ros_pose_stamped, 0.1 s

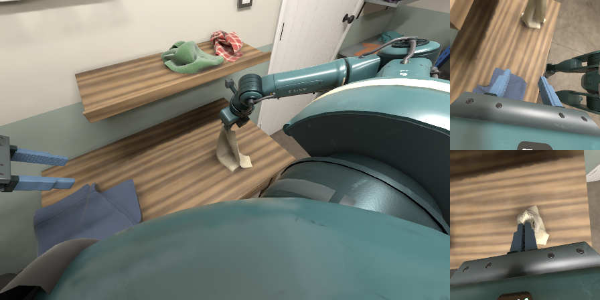R 409 -371 967, 41 -3 -91, -6 -100 1, 3. L 437 69 1106, -3 -57 -82, -100 5 0, 58. Base. Head -43 52. Camera 85 -52 1396, 46 -42 -78, -68 -73 0
right_pose: {position: {x: 0.4094, y: -0.3708, z: 0.9668}, orientation: {x: 0.977, y: -0.031, z: 0.212, w: 0.010}}
right_gripper: {position: 0.0029}
left_pose: {position: {x: 0.4370, y: 0.0692, z: 1.1061}, orientation: {x: 0.656, y: -0.692, z: 0.207, w: 0.219}}
left_gripper: {position: 0.0583}
base: {forward: 0.0000, left: 0.0000, turn_left: 0.000}
head: {pan: -0.751, tilt: 0.899}

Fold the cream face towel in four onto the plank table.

right_pose: {position: {x: 0.4307, y: -0.3548, z: 0.9406}, orientation: {x: 0.978, y: -0.013, z: 0.206, w: 0.006}}
right_gripper: {position: 0.0015}
left_pose: {position: {x: 0.4370, y: 0.0692, z: 1.1060}, orientation: {x: 0.656, y: -0.692, z: 0.207, w: 0.220}}
